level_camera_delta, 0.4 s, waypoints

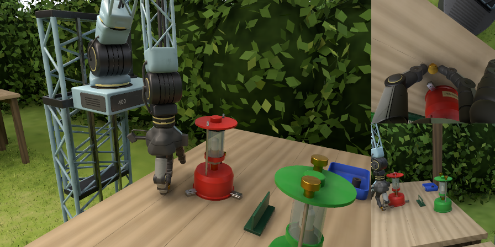R -57 393 663, 0 100 1, 15 -1 99, 24, tips 0 -25 176, 30 125 157, 0 22 178, -30 124 157. Camera 426, 0 31 95, 100 0 0

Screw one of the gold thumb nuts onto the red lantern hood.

R500500500500500500482t500507498i500497503m500488496r500496504
